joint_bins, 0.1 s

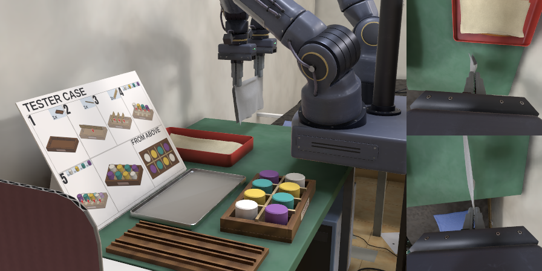R joints -22 29 -35 106 -5 47 82, 439 -265 187, 0 1 -100, 100 5 0, 2. L joints -14 56 38 88 -50 69 -16, 429 -77 188, 0 0 -100, 100 6 0, 2. Torso joints 574. Base. Camera -260 1304 472, 49 -83 -28, -86 -50 -2

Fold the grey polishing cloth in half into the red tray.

128 128 128 128 128 128 128 12 128 128 128 128 128 128 128 11 128 128 128 128
